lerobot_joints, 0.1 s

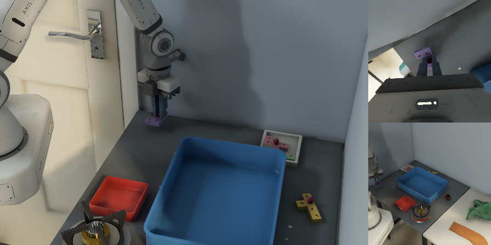R joints -29 35 120 0 24 -21, 456 220 833, 1 0 -100, 77 -64 0, 12. Torso joints 501. Base. Camera 445 -1052 1672, 5 82 -57, 100 -6 0
{"j1.pos": -29.0, "j2.pos": 35.3, "j3.pos": 120.0, "j4.pos": -0.2, "j5.pos": 24.3, "j6.pos": -21.2, "grip.pos": 11, "t1.pos": 501.3, "forward.pos": 0.0, "left.pos": 0.0, "turn_left.pos": 0.0}

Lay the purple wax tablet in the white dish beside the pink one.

{"j1.pos": -27.3, "j2.pos": 33.8, "j3.pos": 117.7, "j4.pos": -0.1, "j5.pos": 28.1, "j6.pos": -22.9, "grip.pos": 8, "t1.pos": 501.2, "forward.pos": -0.1, "left.pos": 0.0, "turn_left.pos": 0.0}
